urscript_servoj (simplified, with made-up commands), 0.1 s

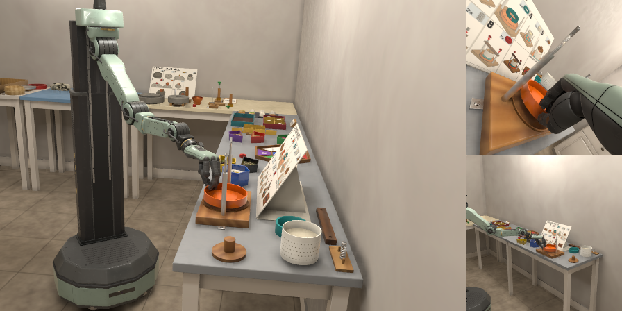R joints -10 45 49 -1 -32 -9, 929 165 77, 44 -3 -90, 86 29 41, 0, tips 17 45 147, 28 62 149, 6 64 149, -14 52 67. Torso joints 653. Base. Camera 2195 -524 632, -82 50 -29, 51 86 5
servoj([-0.1814, 0.7855, 0.8627, -0.0243, -0.5661, -0.1517])
rq_move(255)
set_thumb([0.017, 0.045, 0.147])
set_index([0.028, 0.062, 0.149])
set_middle([0.006, 0.064, 0.149])
set_ring([-0.014, 0.052, 0.067])
set_torso([0.653])
set_base([0.000, 0.000, 0.0000])

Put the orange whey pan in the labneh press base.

servoj([-0.1826, 0.7870, 0.8556, -0.0056, -0.5543, -0.1734])
set_thumb([0.020, 0.070, 0.137])
set_index([0.026, 0.047, 0.142])
set_middle([0.006, 0.049, 0.141])
set_base([0.000, 0.000, 0.0004])
